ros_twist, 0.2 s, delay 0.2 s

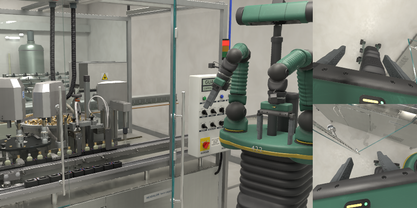R 359 -189 1431, 15 -42 -90, -94 -34 0, 71. L 477 191 1348, 0 0 -100, 0 -100 0, 110. Base. Camera 1813 714 1693, -75 -64 -15, -65 76 0

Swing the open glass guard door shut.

right_twist: {linear: {x: -0.001, y: -0.009, z: -0.001}, angular: {x: 0.00, y: 0.00, z: 0.00}}
right_gripper: {position: 0.071}
left_twist: {linear: {x: -0.001, y: -0.009, z: 0.002}, angular: {x: 0.00, y: 0.00, z: 0.00}}
left_gripper: {position: 0.110}
cmd_vel: {linear: {x: -0.003, y: -0.112}, angular: {z: 0.43}}
